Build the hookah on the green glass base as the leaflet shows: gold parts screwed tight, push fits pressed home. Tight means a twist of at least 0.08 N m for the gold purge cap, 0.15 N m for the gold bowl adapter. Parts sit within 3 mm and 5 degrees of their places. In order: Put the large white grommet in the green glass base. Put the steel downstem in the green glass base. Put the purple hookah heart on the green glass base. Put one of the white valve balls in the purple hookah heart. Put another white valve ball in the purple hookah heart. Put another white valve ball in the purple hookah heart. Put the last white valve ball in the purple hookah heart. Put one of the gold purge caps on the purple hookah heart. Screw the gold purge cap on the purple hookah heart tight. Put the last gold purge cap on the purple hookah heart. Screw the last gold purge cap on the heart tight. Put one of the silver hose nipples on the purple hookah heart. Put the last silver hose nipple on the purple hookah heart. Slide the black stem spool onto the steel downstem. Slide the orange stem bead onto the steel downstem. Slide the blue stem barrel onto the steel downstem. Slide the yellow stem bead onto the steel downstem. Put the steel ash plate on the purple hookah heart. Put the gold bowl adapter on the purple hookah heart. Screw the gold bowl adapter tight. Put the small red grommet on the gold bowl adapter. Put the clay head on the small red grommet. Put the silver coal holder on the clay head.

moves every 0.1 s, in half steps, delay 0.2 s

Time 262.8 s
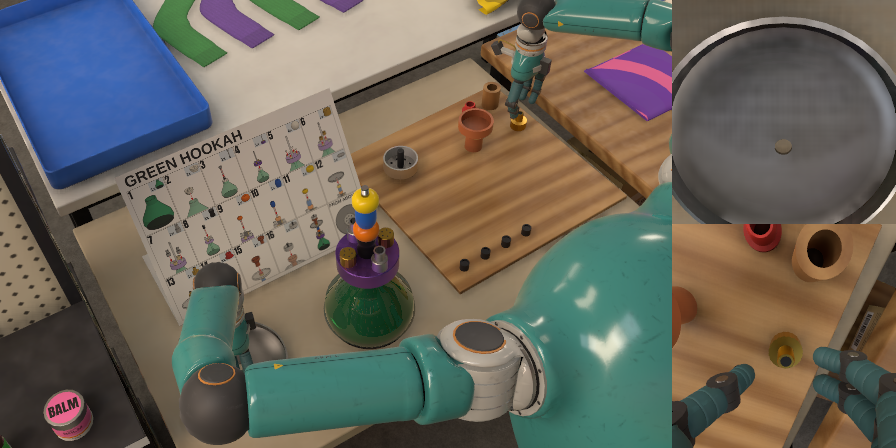C549 R581789577500600500557500582044t500469645i512530647m488530647e643718535 L442807430500600499469501595126t500601626i512400630m488398629e454715366

Lt500496504i500505503m500505503
Li500506503m500506503
Lt500495504i500506503
Lt500495504i500501500m500505503
Lt500495504i500498499m500505503
Lt500499501m500505504
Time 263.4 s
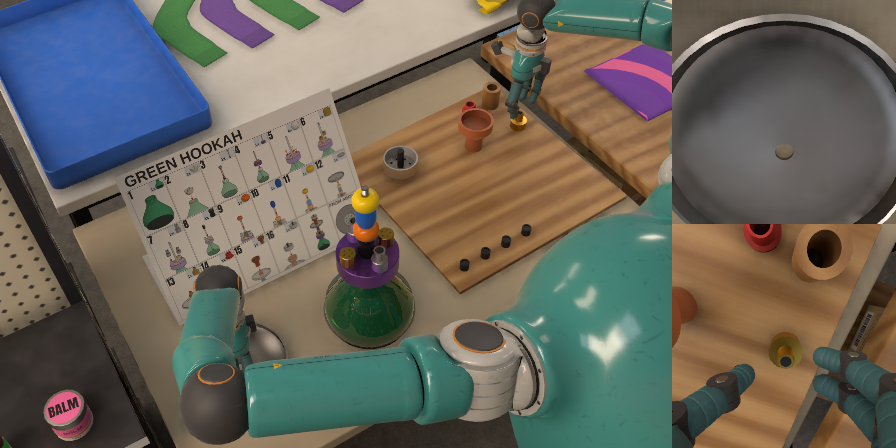C549 R581789577500600500557500582044t500469645i512530647m488530647e643718535 L442807430500600499469501595126t500597630i512407634m488405633e454715365

Lt500502498m500505503
Lt500499501i500503502m500501500
Lt500493505i500507504m500503502
Lt500489507i500510506m500507504
L500496500m500509505
L500476500t500490506i500509505m500511505
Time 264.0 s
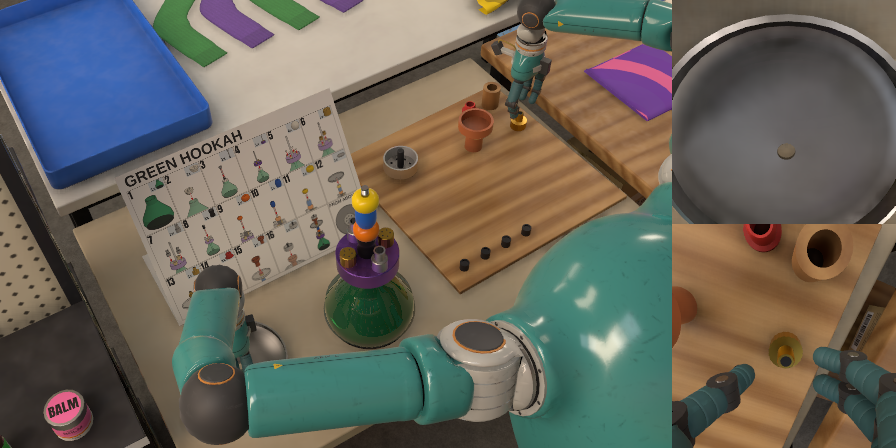C549 R581789577500600500557500582044t500469645i512530647m488530647e643718535 L442807430500600499469501595126t500594632i512408635m488408635e454714365

L504448503m500510505
L514418508m500509505
L526400513
L531396515
L534396516
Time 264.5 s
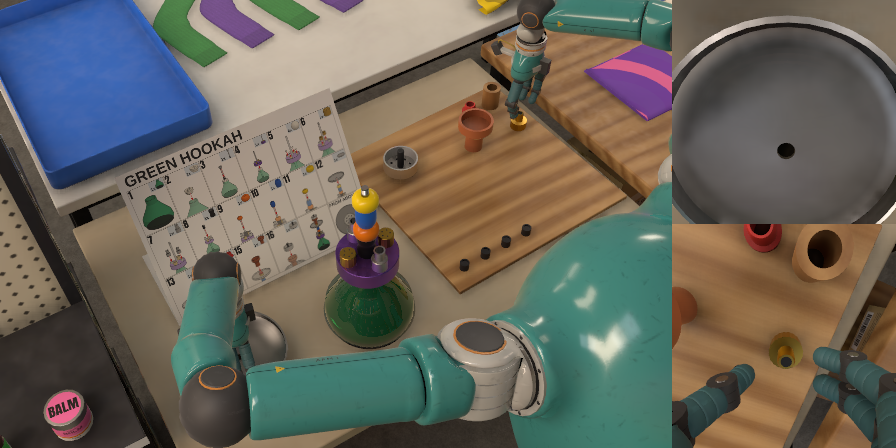C549 R581789577500600500557500582044t500469645i512530647m488530647e643718535 L445791432500600499469501595126t500594632i512409635m488410636e456710362

L537396516e506472503
L538398518e506468510
L535400517e503474514
L531404515
L523426512
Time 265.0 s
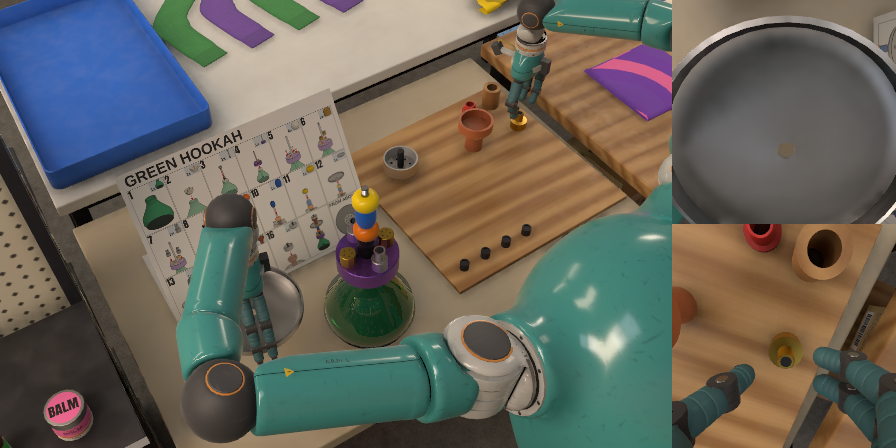C549 R581789577500600500557500582044t500469645i512530647m488530647e643718535 L453765436500600499469501595126t500594632i512409635m488410636e458703362

L517448509
L507474505
hold
hold
L500500500t500491505i500507504m500510505
